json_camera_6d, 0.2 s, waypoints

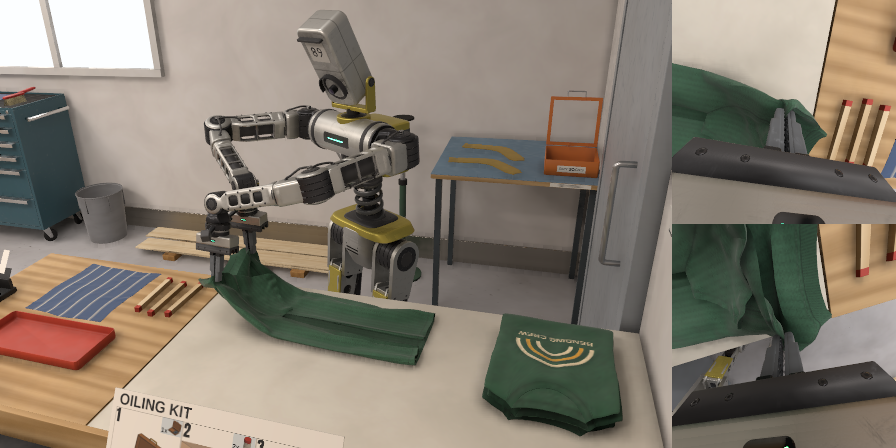R -259 75 1805, 3 91 41, -91 -14 38, 4. L -332 147 1651, -6 98 18, -91 -13 38, 3. Base. Camera 1729, -4 -91 -40
{"right": {"position": [-0.259, 0.075, 1.805], "rotation": [-0.405, 0.388, -0.828, -0.914, -0.138, 0.383], "gripper": 0.004}, "left": {"position": [-0.332, 0.147, 1.651], "rotation": [-0.399, 0.141, -0.906, -0.915, -0.131, 0.382], "gripper": 0.003}, "base": [0.000, 0.000, 0.000]}

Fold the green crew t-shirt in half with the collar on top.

{"right": {"position": [-0.256, 0.078, 1.799], "rotation": [-0.389, 0.390, -0.834, -0.920, -0.131, 0.368], "gripper": 0.000}, "left": {"position": [-0.327, 0.149, 1.643], "rotation": [-0.384, 0.144, -0.912, -0.922, -0.124, 0.368], "gripper": 0.004}, "base": [0.000, 0.000, -0.001]}
